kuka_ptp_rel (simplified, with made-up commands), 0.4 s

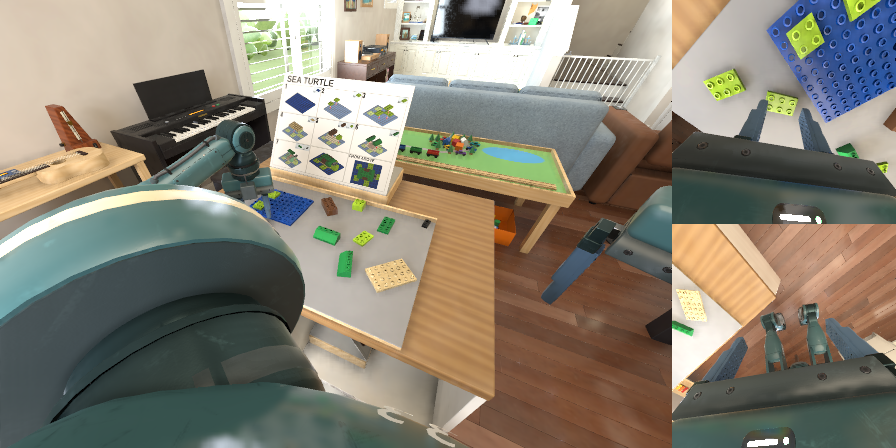R joints 104 17 -77 105 -72 103 -88, 352 -8 248, 0 0 -100, 0 -100 0, 110. L joints -41 60 58 98 70 -104 50, 242 611 53, 2 -1 -100, 92 -38 2, 45. Torso joints 328. Base. Head 52 40. Camera 81 67 466, 47 60 -64, 79 -61 0

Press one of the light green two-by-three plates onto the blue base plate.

L: PTP_REL {A1 -0.52, A2 -1.97, A3 -1.41, A4 0.61, A5 -1.28, A6 2.08, A7 -1.64}
